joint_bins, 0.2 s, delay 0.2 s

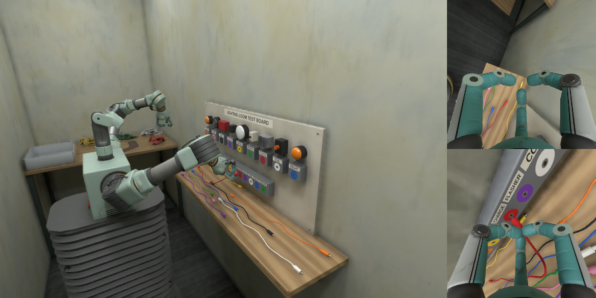R joints 123 30 -120 118 -142 72 75, 590 -117 106, 73 6 -68, -68 -6 -73, 2, tips 0 -7 131, 10 4 133, -8 3 133. L joints 158 57 -130 104 -140 134 40, 435 482 286, 29 51 -81, 40 71 58, 21, tips 0 19 133, 16 -9 133, -16 -9 133. Torso joints 217. Base. Camera -1 -1140 640, 44 84 -31, 88 -48 -4

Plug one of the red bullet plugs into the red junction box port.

127 125 127 125 128 126 130 0 128 128 128 128 128 128 128 128 128 128 128 128 128 128 128 128 39 128 128 128 128 128 128 128 128 128 128 128 128 128
